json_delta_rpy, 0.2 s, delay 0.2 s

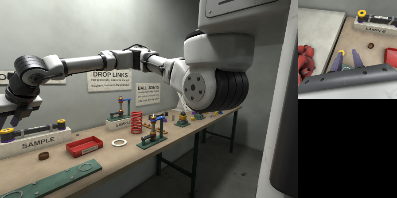R 760 310 959, 59 27 -76, 42 -91 0, 30. Base. Camera 137 324 1119, 66 -73 -15, -74 -67 2

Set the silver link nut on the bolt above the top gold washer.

{"arm": {"position": {"x": 30.8, "y": -35.4, "z": -0.3}, "rotation": {"roll": 0.0, "pitch": 0.1, "yaw": -1.5}}}
